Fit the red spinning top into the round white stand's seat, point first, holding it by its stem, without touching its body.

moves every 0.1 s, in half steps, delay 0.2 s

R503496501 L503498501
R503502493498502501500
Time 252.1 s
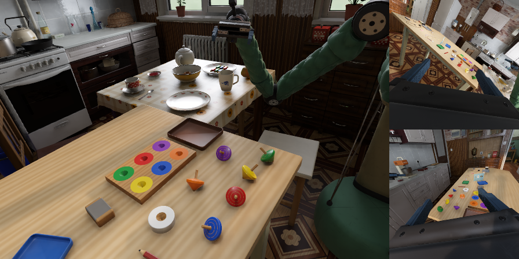C533 R530547457476514404403488522110e602643547 L629563290402509516513470594110e728662335

R501510483499506503492
R497524462499514506500
R492538441500520507486
R490548424501524506500
R491550414502526503494
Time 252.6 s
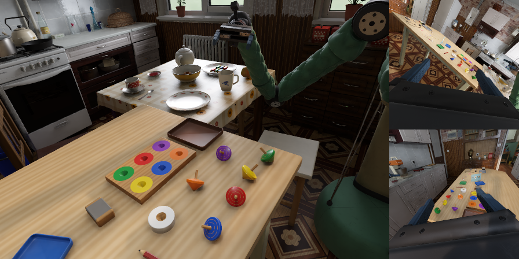C533 R529550452470513405405486528096e604645545 L629563290402510516513470594110e728662335

R491548407506526499500e496522460
R490546405510524496495
R488542401512524493500
R489538403515522490495
R491536399519520486500
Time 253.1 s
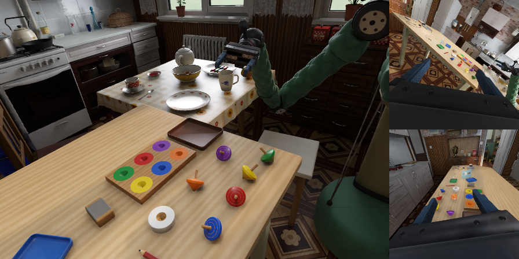C533 R526564429451517415413484547085e606651537 L629564290402510516513470594110e728662335

R491532399521518484495
R491530399523516483500
R492526397526514481496e407468405
R494522400528512480500e408462395
R495520402529512479496
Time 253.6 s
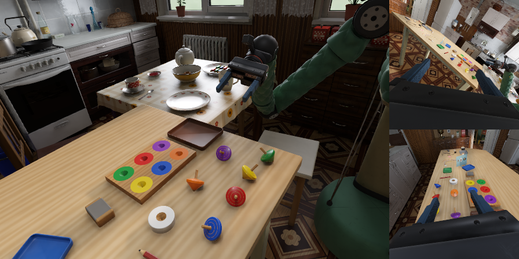C533 R523574402441538429420485558071e589648520 L629564290402510516513470594110e728662335

R495518402531510478500e411446393
R496514408531508478500e409426415
R498510421526506481500e417422436
R499506442519506486500e432428460
R500502467512502490500e460454478
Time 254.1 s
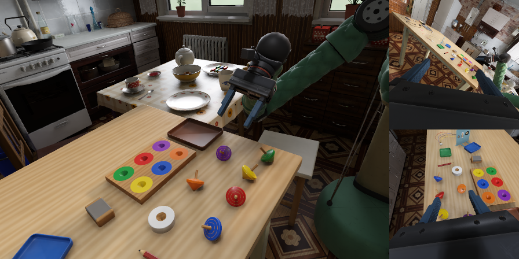C533 R521579377445565448423484561067e566635495 L629564290402510516513470594110e728662335

R501498487507500496497e482476490
R504498500502500499497e498498497
hold
hold
R502496499
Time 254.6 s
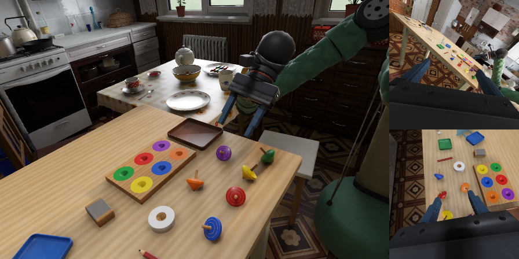C533 R520581371448572455423483562064e556624490 L630563290402510516513470594110e728662335

hold
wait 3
R504496500
R506494501
hold
R503494501
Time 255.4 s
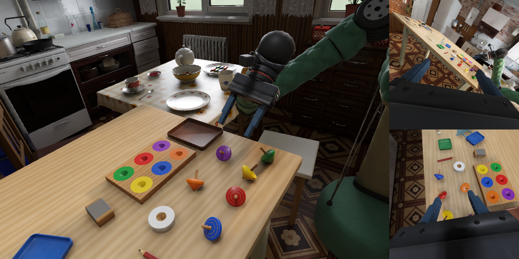C533 R521580371448572455423483562064e556624489 L629564290402510516513470594110e728662335

hold
hold
R504500495503500498500e492490495
R503506489508502495496e480474491
R501512478518504491500e466454476
R500518469526506486491e457440461
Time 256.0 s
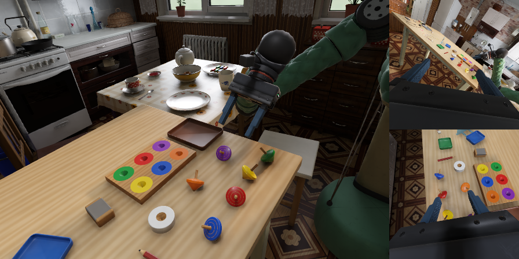C533 R521581371448573456423483562064e556623489 L629563290402510516513470594110e728662335

R500520462533506484500e450424451
R501520460534506483496e451418448
R503518460535508480500e456416440 L504496500
R503516460533508482495e462418436
R503516460532506483500e465414440
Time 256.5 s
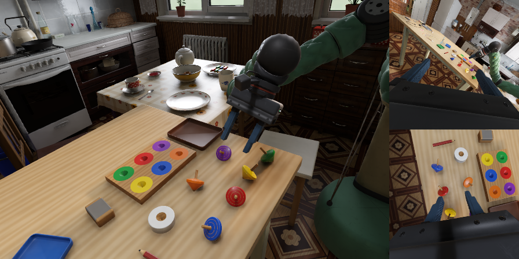C533 R520586362457588479424477561051e545607481 L629564290402510516513470594110e728662335

R503516463530506484496e464400450
R501516464532506483500e464384450
R501514464532506483496e471382443 L503496501
R501516464532506483500e480386435 L503498501
R502518466533508482496e489392426
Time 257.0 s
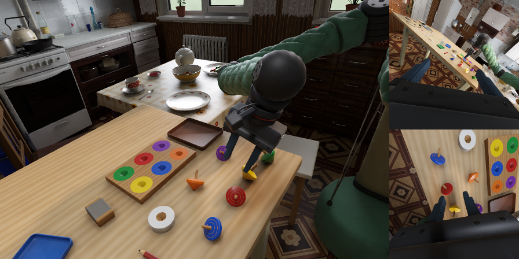C533 R520592352470595509424471558038e535582468 L630563290402510516513470594110e728662335

R503522467533508482500e497398417
R503524470533508482500e506406411
R503524475532506483500e514420409
R503524479530506484500e520434407
R502522485525506487500e521448421
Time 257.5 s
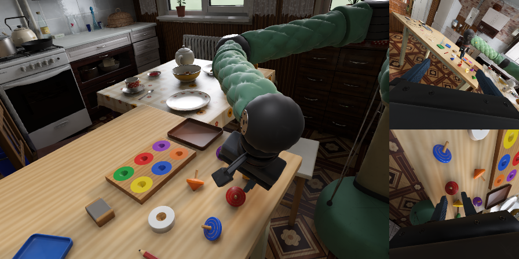C533 R520599344487591539422467553034e532554451 L629564290402510516513470594110e728662335

R501516490518504491500e518468439
R501506497510502496500e514480458 Le498496501
R503502501e510484470
R503500501500500500500e508490479 L502498503
Re508490479
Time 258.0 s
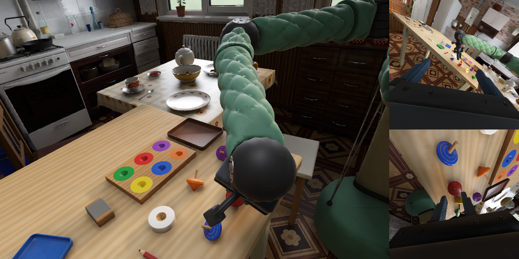C533 R519603341496584554421464550034e536540437 L630564290402510516513470594110e728662335

hold
hold
hold
hold
hold
hold
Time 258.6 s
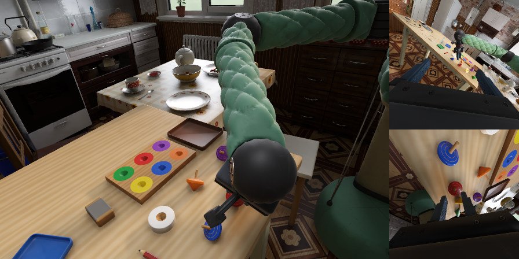C533 R520604340497584554421464550034e536537436 L630564290402510516513470594110e728662335

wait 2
R500506512e503504489
R500516519500500500497e501498494
R498528527e501490497
R499534529500502500500e501490502
R499534529500502500495e502486496
R502530525501500497491e504488491
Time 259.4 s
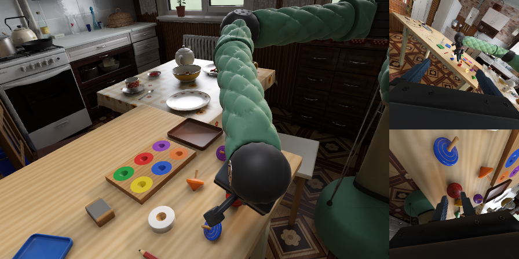C533 R519608344497584554421464550031e536535438 L630564290402510516513470594110e728662335

R500520519e504494491
R501514513500500500500
R503506508
R502502503
hold
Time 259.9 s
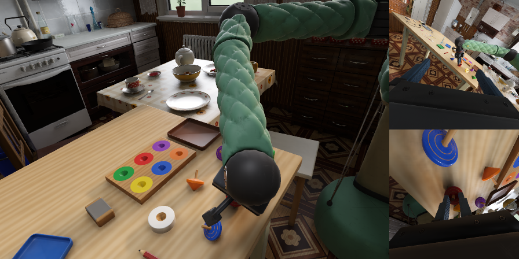C533 R519615349497584555421465550022e535531440 L629564290402510516513470594110e728662335

R503496501500500500478
R503496501
hold
hold
hold
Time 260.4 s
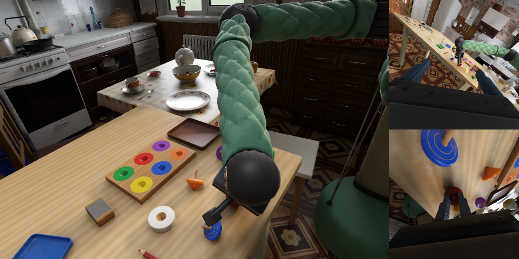C533 R519615349497584555421465550010e535531440 L629564290402510516513470594110e728662335

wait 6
R503496498
hold
hold
hold
R501484502498500501500 L503496501
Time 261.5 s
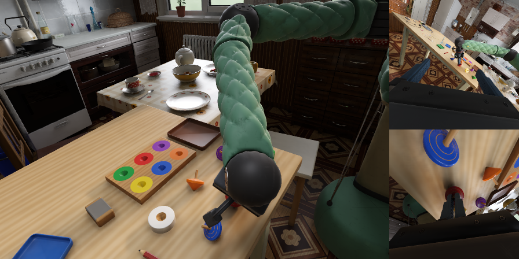C533 R519615349497584555421465550006e535531440 L629564290402510516513470594110e728662335

R499468503496500500500
R494440501488502503500
R485420502477502505500
R471416499469502507500
R456432497465502508500
R441458489465502508500
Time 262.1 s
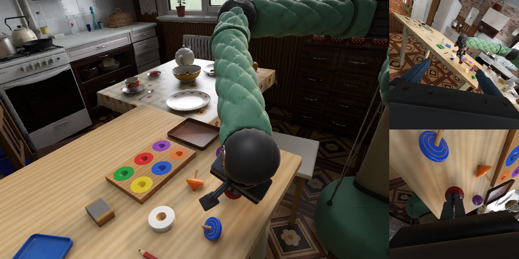C533 R517605349496588547422467554006e534526446 L629563290402510516513470594110e728662335

R430478487463504509500
R424492484462504507500
R419498484463502509500 L503498501
R419500484461502510500e494522528
R422502485463502509500
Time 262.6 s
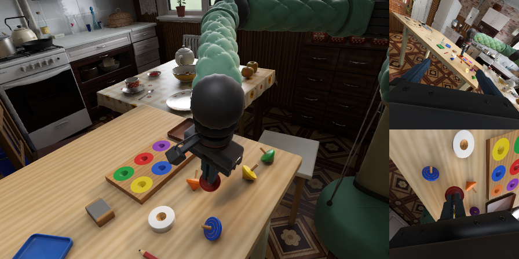C533 R502596346491598518426481564006e532524460 L629563290402510516513470594110e728662335

R428502486465502508500
R439502486469502507500
R454502491478502507500
R472500494486500504500
R488498496492500503500
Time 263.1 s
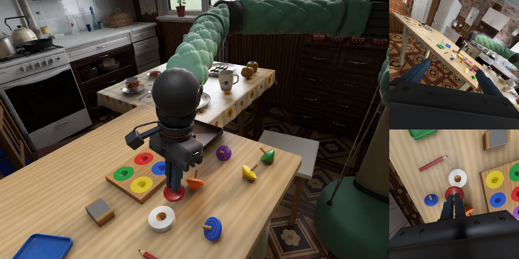C533 R482597342484598488428497569006e530529469 L630563290402510516513470594110e728662335

R496496498
hold
hold
hold
hold
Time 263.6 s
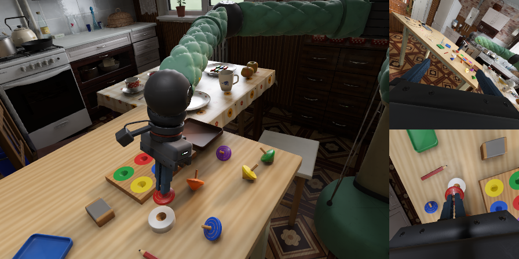C533 R478597341483597482428500569006e530531471 L629564290402510516513470594110e728662335

hold
R504496500
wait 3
R496502498498500501500
R488508496
R482522495499500503500
R484532493499500503500
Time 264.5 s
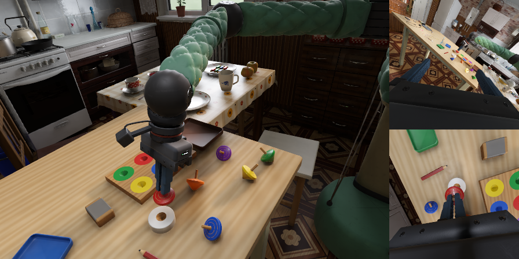C533 R478598341482597481428500569006e530531471 L630563290402510516513470594110e728662335

R492538495
R499532498
R503526501
R503518501
R503512501
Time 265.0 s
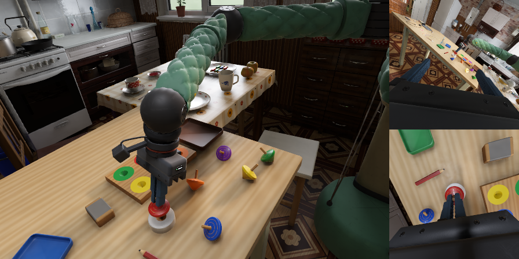C533 R474606340481596481428500569006e530535468 L629564290402510516513470594110e728662335

R503508501
hold
hold
R504498500500500500520
hold
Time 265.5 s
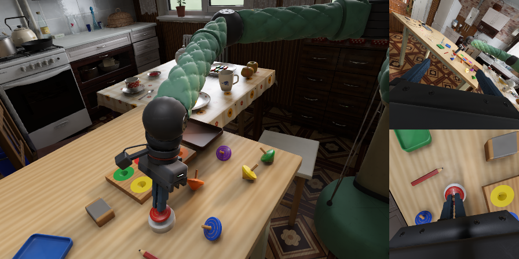C533 R474610340481596481428500569006e529537468 L630563290402510516513470594110e728662335

hold
hold
R503494501500500500503
R503484501
R504468502500500500508
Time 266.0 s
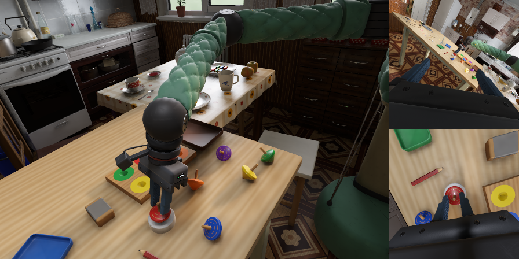C533 R474611340481596481428500569026e529537468 L629564290402510516513470594110e728662335

R508444505e502482492
R510424508500500500510e502472496
R514410510e503468501
R515406512500500500509e503470501
R515404512e504468502
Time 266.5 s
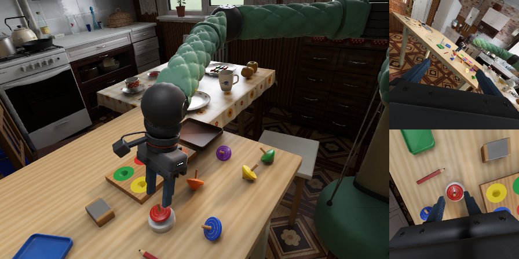C533 R475601341481596480428500569047e530533470 L629564290402510516513470594110e728662335

R515410512500500500504
R511424510
R509448506
R507474503
hold
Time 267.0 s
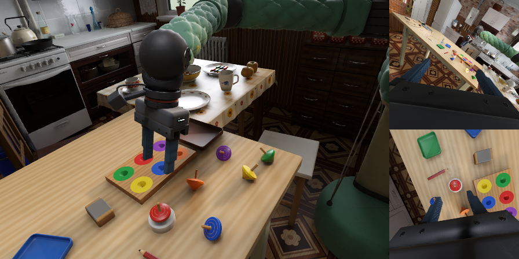C533 R478579344481596480428500569060e530524475 L630563290402510516513470594110e728662335

R503496501
hold
hold
R504496500
hold
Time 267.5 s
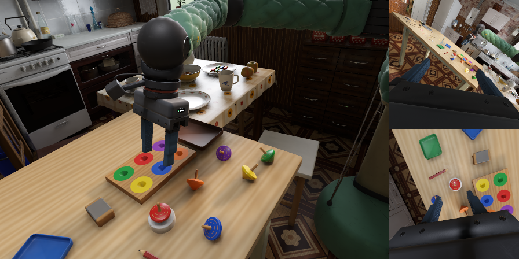C533 R478576344482596480428500569060e530523475 L629564290402510516513470594110e728662335

hold
hold
hold
hold
hold
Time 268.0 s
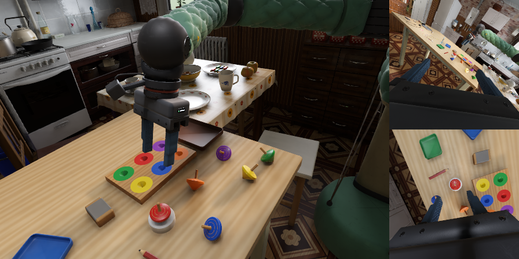C533 R478576344481596480428500569060e530523475 L630563290402510516513470594110e728662335

done
